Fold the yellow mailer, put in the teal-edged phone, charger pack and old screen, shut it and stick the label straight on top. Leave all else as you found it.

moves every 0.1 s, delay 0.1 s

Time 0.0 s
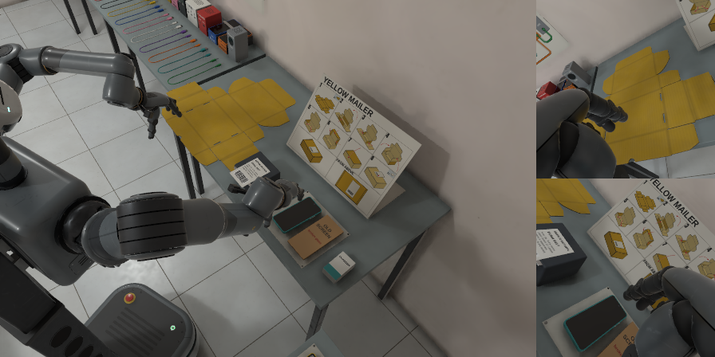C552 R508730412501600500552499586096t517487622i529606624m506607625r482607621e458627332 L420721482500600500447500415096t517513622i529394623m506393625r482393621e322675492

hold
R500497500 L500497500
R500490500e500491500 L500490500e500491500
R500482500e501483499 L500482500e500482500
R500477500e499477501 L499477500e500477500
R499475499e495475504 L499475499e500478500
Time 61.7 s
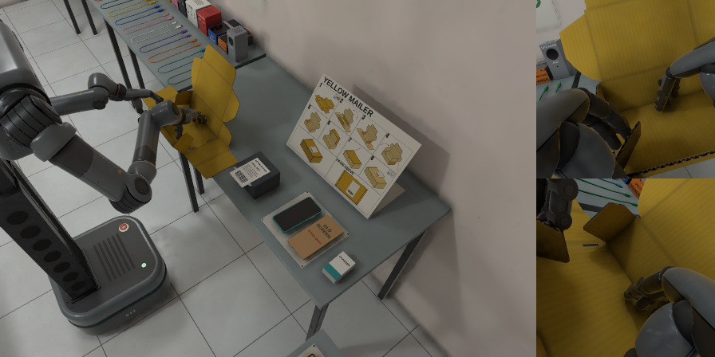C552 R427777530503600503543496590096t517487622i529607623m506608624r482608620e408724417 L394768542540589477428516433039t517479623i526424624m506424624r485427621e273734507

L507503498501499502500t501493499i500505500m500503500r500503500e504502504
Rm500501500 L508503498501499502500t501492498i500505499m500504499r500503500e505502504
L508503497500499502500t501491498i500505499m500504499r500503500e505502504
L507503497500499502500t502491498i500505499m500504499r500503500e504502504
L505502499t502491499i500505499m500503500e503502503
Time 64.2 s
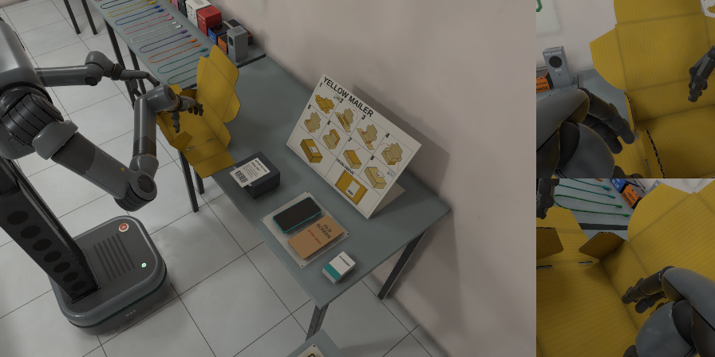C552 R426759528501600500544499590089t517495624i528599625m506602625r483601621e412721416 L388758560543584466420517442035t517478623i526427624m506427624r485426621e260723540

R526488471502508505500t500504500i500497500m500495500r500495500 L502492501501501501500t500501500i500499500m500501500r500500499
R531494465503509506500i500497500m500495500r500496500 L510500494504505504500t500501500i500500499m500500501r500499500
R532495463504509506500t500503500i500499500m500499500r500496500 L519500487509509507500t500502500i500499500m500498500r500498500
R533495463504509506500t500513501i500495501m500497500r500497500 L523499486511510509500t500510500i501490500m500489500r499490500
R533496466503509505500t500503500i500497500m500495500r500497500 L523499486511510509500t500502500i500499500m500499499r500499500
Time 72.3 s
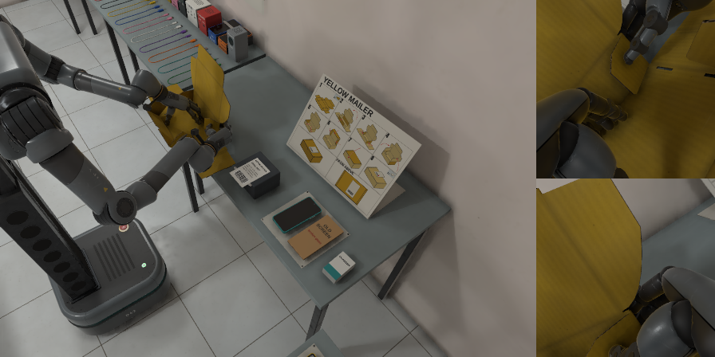C552 R453768528466529589594503535023t517527622i525566624m506566623r486567621e397729407 L420777542503600501401503487096t517515621i529393623m506390624r482392621e305728556

R504498488495503499500t500493500i500503500r500503500
R507493473489502497500t500490500i501507500m500510500r499508500
R511489461487500495500t500498500i500503500m500504500r500503500
R514488456487497493500t500495500i501507500m500507500r499507500 Lt501498501m500512503
R507484471493494493500t500500501i500503500m500503500r500503500
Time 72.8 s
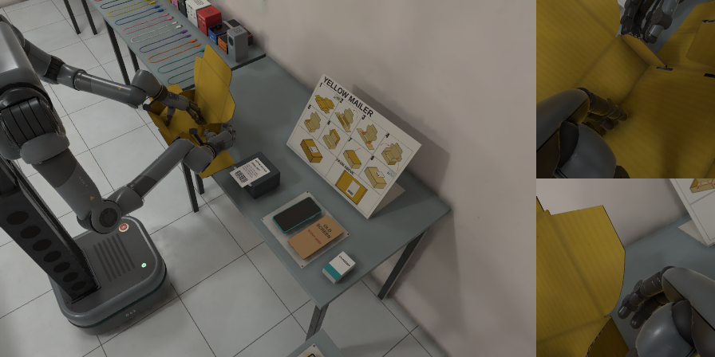C552 R457765516471543585595503530049t517512623i526578624m506578624r485578621e387732402 L419777542504600501401504487096t517514621i529393623m506390624r482392621e305728556

R494477498503493495500t500501500 Lm500513503
R485472518510492497500t500505500i500498500m500499500r500497500
R482470526513492498500t500510499i500495500m500497500
R486476521511494499500t500502500i500499500m500500501 Lm500514503
R493490509t500506500i500497500m500498500
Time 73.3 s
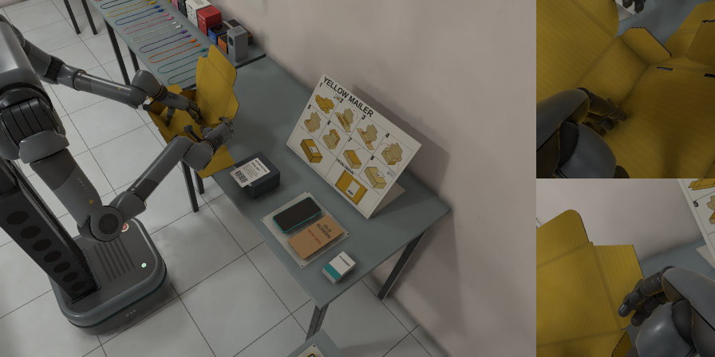C552 R452750516464539585590491543044t517518623i526578625m506579624r485579621e395725394 L419777542504600501401504487096t517515621i529393623m506390624r482392621e305728556

R499498502t500497501i500500501m500499500 Lt501497501m500514502
Ri500499500
Ri500501500 Lt500497501
Rt500499500 Lm500515502
R500501502
R497504509503498500500 Lt501496501
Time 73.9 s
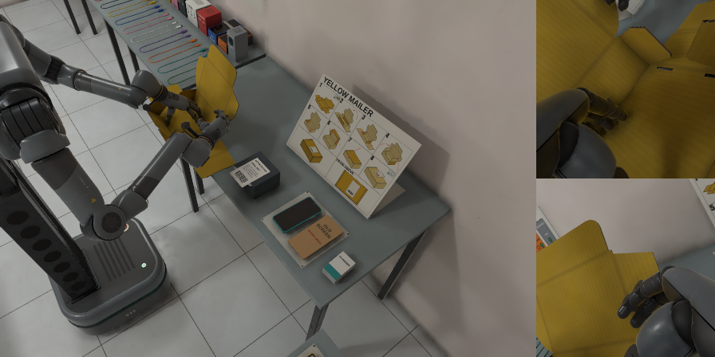C552 R450749518463537585589490544046t517516624i526578625m506578625r485578621e395725394 L420777542504600501401504487096t517515621i529393623m506391624r482392621e305728556

R493507517506497501500
R491508520506497501500 Lm500515503
R490508519505497501500 Lm500516503
R489511511504497501500
R488514501502498501500 Lt500496501
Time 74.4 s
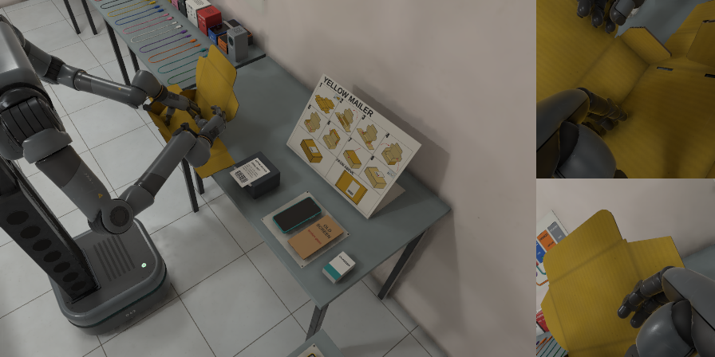C552 R446751526458529586587487547046t517516624i526578625m506578625r485578621e398725398 L420777542504600501401504486096t517514621i529393623m506391624r482392621e305728556

R487512492503495502500
R486507487505491503500
R486506486506490503500 Lm500517503
R488509487505490503500 L496508501499501504500t500492502i500503501m500522502r500504500
R494512493502494504500 L498490505499504504500t500492503m500523502
